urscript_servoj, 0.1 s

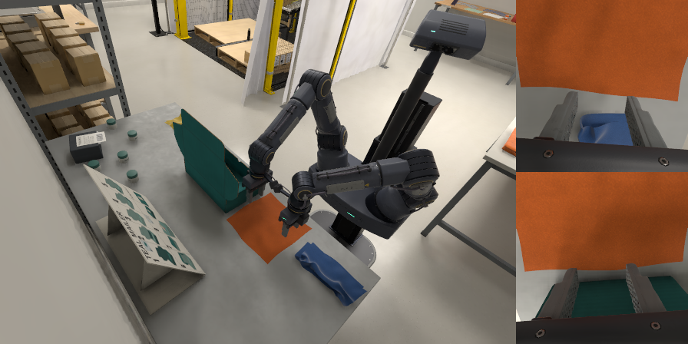R joints -18 34 -19 88 -11 60 -82, 514 -209 80, 0 0 -100, 100 0 0, 50. L joints -22 50 12 74 -28 70 -46, 515 -17 81, 0 1 -100, -100 0 0, 50. Torso joints 426. Base. Camera 1037 265 885, -53 -49 -69, -74 67 10
servoj([-0.3113, 0.6005, -0.3313, 1.5332, -0.1957, 1.0521, -1.4396]) # right
rq_move(140) # right
servoj([-0.3851, 0.8769, 0.2078, 1.2911, -0.4953, 1.2216, -0.8091]) # left
rq_move(140) # left
set_torso([0.426])
set_base([0.000, 0.000, 0.0000])

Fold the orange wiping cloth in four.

servoj([-0.2931, 0.6516, -0.3422, 1.5654, -0.1819, 0.9616, -1.4509]) # right
servoj([-0.3738, 0.9220, 0.1942, 1.3191, -0.5123, 1.1454, -0.7955]) # left
